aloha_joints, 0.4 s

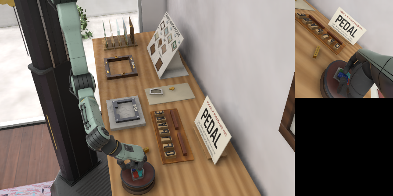R joints 32 18 75 37 -90 -85, 578 -157 918, 0 0 -100, 58 81 0, 4, tips 23 39 129, 24 70 131, 8 54 76, -14 51 67. Torso joints 825. Base. Camera 1246 -785 1979, -54 59 -60, 76 65 -4
[0.559, 0.322, 1.313, 0.653, -1.579, -1.488, 0.04, 0.023, 0.039, 0.129, 0.024, 0.070, 0.131, 0.008, 0.054, 0.076, -0.014, 0.051, 0.067, 0.825, 0.000, 0.000, 0.000]

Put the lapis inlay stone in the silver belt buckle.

[0.557, 0.322, 1.304, 0.650, -1.566, -1.492, 0.00, 0.023, 0.045, 0.126, 0.025, 0.065, 0.128, 0.008, 0.053, 0.077, -0.014, 0.051, 0.067, 0.825, 0.000, 0.000, 0.000]
